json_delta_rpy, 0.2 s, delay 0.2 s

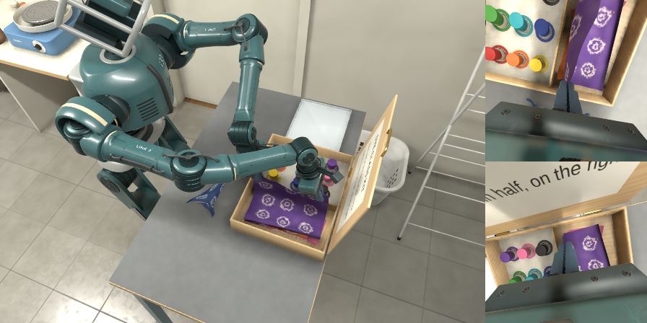R 665 -36 134, 33 4 -94, 1 -100 -4, 2. L 467 -37 134, 20 5 -98, 1 -100 -5, 2. Base. Camera 722 -656 1091, -27 55 -79, 92 39 -5

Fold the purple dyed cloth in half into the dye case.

{"right": {"position": {"x": -0.3, "y": -12.9, "z": -10.7}, "rotation": {"roll": 1.3, "pitch": 0.3, "yaw": 0.0}, "grip": 0.00}, "left": {"position": {"x": 0.7, "y": -12.1, "z": -10.6}, "rotation": {"roll": 1.3, "pitch": -0.1, "yaw": 0.0}, "grip": 0.00}}
